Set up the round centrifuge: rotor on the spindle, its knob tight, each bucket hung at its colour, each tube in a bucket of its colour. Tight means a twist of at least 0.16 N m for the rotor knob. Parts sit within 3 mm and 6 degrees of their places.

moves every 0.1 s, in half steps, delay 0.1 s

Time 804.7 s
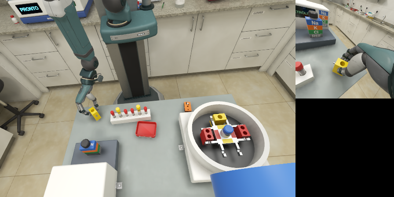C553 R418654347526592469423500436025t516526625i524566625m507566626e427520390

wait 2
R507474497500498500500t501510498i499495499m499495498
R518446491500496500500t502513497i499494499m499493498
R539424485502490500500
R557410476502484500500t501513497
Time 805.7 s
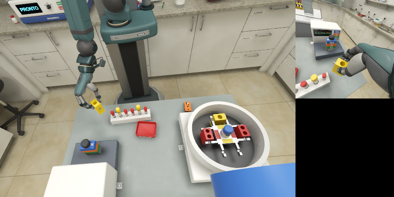C553 R434625340531592475434501425023t516527625i524565625m506565625e444496413

R588414463500478498500
R597426460500478498500
R603440456502476498500
R610454453502474500500
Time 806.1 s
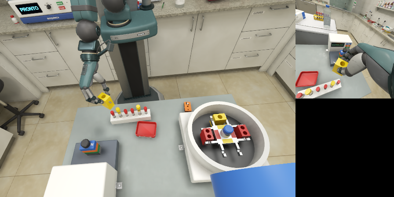C553 R453608332535592481448502415023t516527625i524565625m507565625e451491423

R617470450500474500500
R621484451500476498500
R623498451502478498500
R621508451502478498500
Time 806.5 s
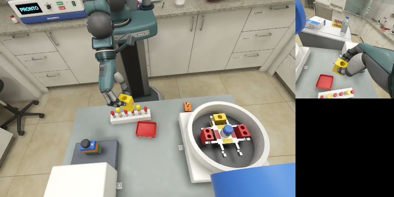C553 R478602322537592489464503407023t516527625i524565625m507565625e458494418

R621514451500478500500
R623516451500480500500
R621516451500482498500
R621516451500484498500
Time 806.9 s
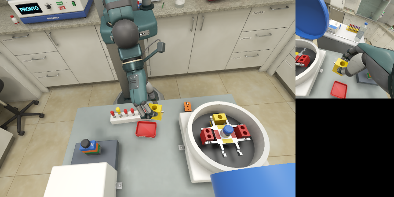C553 R503604311538592497480505402023t516527625i524565625m507565625e467501406

R620516453500484500500
R618516452500484500500
R616516452500486500500
R617516450500488498500
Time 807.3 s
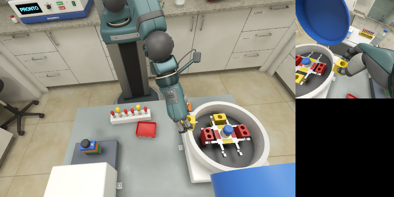C553 R529607301538592503492506401023t516527625i524565625m507565625e479513396

R619516450500488498500t500513497
R614518451500488500500
R599518459500490500500
R577518469500494498500
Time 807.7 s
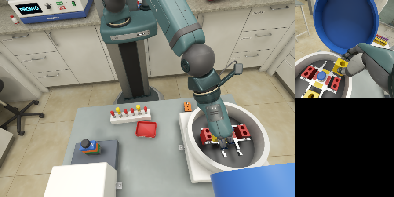C553 R553610291537593508501508400023t515527625i524565625m507565625e490532388

R542524481
R514534492
R500538498498500500500
R500536500
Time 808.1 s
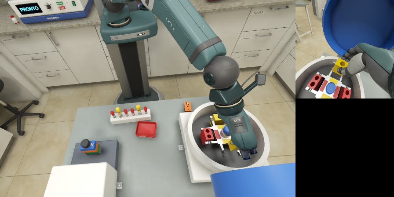C553 R561616288537592509503508400023t515527625i524565625m507565625e494541385

R500524500
R498512500
R498504500
hold
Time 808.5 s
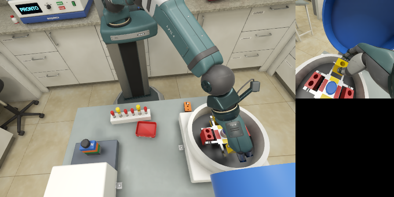C553 R561620288537592508504507400023t515527625i524565625m507565625e494543384

hold
R500500500
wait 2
R500504500502498502500
R500508498501496504500
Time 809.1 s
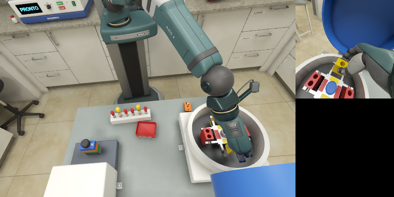C553 R561620288537592508504508400023t515527625i524565625m507565625e494544384

R502510498
R500512500
R500510500
R500510500
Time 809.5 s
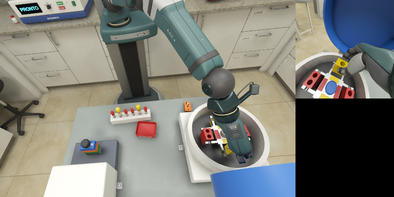C553 R561623288536593509505508400023t515527625i524565625m507565625e494546383

R500508500
hold
hold
R500500500
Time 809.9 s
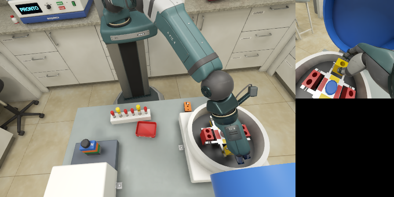C553 R562625288536593509505508400023t515527625i524565625m507565625e495547383

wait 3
R500514500
R500530500
R500536500
R500530500
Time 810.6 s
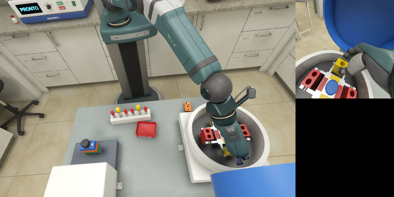C553 R562629288536593509505508400023t515527625i524565625m507565625e495550383

R500524502
R500520502
R500512500
R500506500t500510497i499496499m500496499
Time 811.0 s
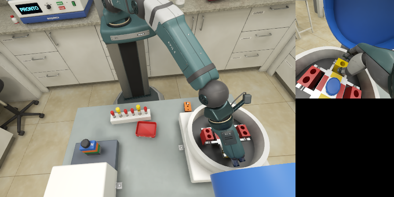C553 R562634288536593509505508400023t515527625i524565625m507565625e495552382

R498504500t500503500i500499500m500499500
Rt500499500i500501500m500501500
R500500500t500497500i500503500m500503500
Rt500495500i500505500m500505500
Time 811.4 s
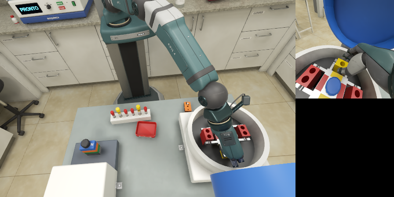C553 R562635288536593509505508400026t515525625i524566625m507567625e495553382

Rt500494500i500507500m500507500
Rt500496500i500505500m500504500
Rt500499500
Rt500504500i500498500m500497500
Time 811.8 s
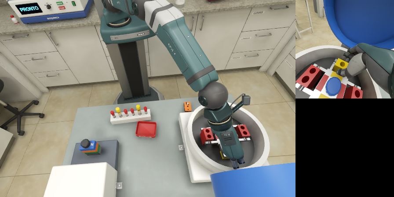C553 R562635288536593509505508400037t515521625i524573625m507573625e495553382

R493482503t500505499i500499500m500498499
R484456507500498502500t501509498i500497499m500497499
R460440519499498504500t500502500i500499500m500499500
R431438534497496508500t500501500
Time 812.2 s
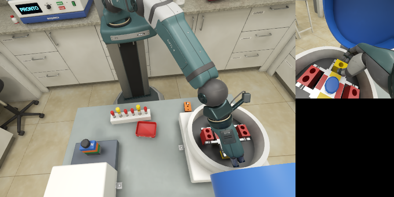C553 R559629289535593509506508400028t516527624i524571625m507570625e493543384

R411440545496494509500t500504499i500498500m500498499
R404444550496494509500t500499500i500499500m500499500
R402456549496494511500t500501500
R397468551496494513500t500504500i500498500m500498500
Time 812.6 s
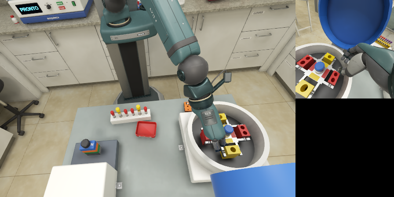C553 R540616299528596506509504400026t515528624i524569625m507569625e483519393

R395484552498494514500t500497500i500499500m500500501
R391498554498494514500
R391508554495494515500m500501500
R391512554497494516500t500498501
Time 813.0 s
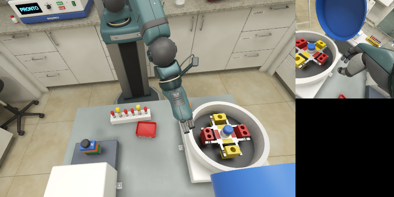C553 R517614310519598504513501401028t515526624i524568625m507569626e472506401

R393516552497496516500
R391520552498498514500
R395524550498500514500
R398528547500502512500
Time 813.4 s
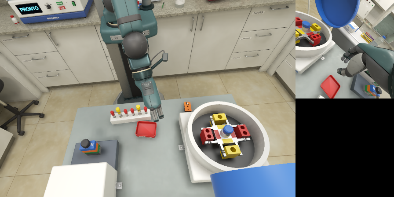C553 R493617322509600501515500401029t515525625i524568625m507569625e464500407

R407530542500504510500
R418530538501506508500
R425530535501506506500
R427532534501508506500
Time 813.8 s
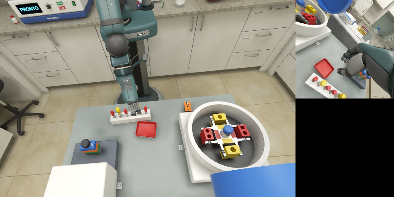C553 R474624331502600501512500401029t515525625i524568625m507569625e458499408

R427536532499508506500
R429538532499510504500
R438534529501510504500
R447528523501508504500
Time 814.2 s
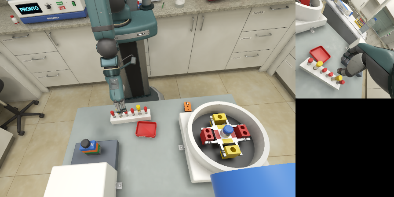C553 R460632338499600500505500400029t515525625i524568625m507569625e453500406

R465520514500506502500
R482510507
R493502503
R496500501
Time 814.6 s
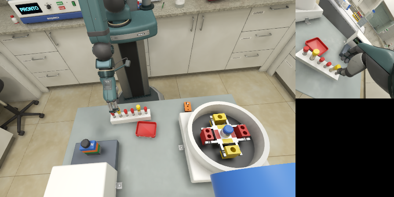C553 R454635341498600500501500400029t515525625i524568625m507569625e451501404

hold
hold
hold
hold
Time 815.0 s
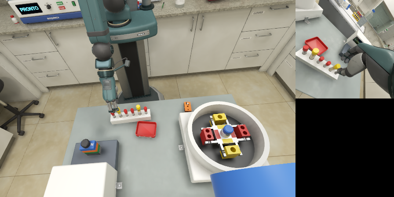C553 R453635341497600500501500400029t515525625i524568625m507569625e451501404

hold
hold
hold
hold
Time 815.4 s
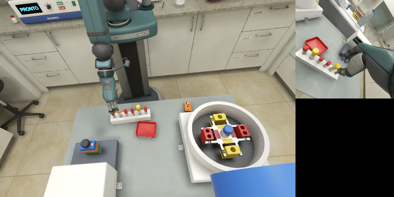C553 R453635341497600500501500400029t515525625i524568625m507569625e451501404

hold
R500514500
R500528498t500503499i500497500m500497500
R500534498t500505499i500499500m500499500
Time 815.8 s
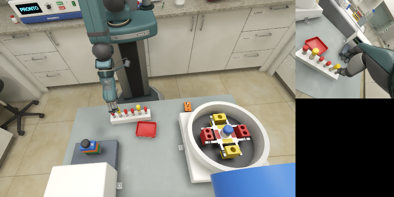C553 R453637341497600500501500400029t515525625i524568625m507569625e451503401

R500528500t500505500i500497500m500496500
R500518500i500496500m500496500
R500508500t500503500m500496500
Rt500504500i500496500m500495500
